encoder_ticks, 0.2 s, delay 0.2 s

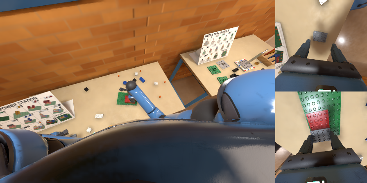R joints -29 2 104 0 -106 135, 399 -36 811, 0 0 -100, 96 -27 0, 56. L joints 71 -8 118 0 -111 29, 176 498 831, 0 0 -100, -98 -18 0, 70. Torso joints 678. Base. Camera 90 -13 1582, 42 -9 -90, -22 -98 0
1714,2072,3232,2048,841,3586,56,2861,1961,3393,2050,789,2378,70,678,0,0,2048

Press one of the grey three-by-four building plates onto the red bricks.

1716,2073,3223,2048,849,3584,47,2860,1961,3393,2050,789,2378,70,678,0,0,2048
